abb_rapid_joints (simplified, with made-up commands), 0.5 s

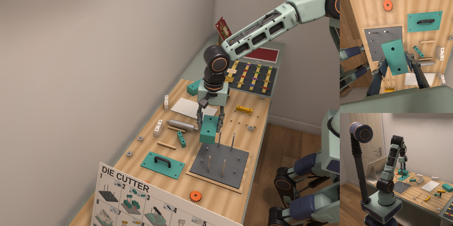R joints -5 30 25 93 -14 60 112, 508 199 1021, 1 -1 -100, 98 20 1, 55. Torso joints 376. Base. Camera 337 845 1657, 35 -67 -65, -90 -43 -4
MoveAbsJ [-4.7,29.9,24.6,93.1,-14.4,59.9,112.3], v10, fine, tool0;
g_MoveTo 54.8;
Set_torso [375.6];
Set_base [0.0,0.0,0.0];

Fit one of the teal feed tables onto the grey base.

MoveAbsJ [-8.9,38.9,20.8,95.0,-17.4,48.6,126.0], v200, fine, tool0;
g_MoveTo 45.2;
Set_base [0.0,0.1,0.0];
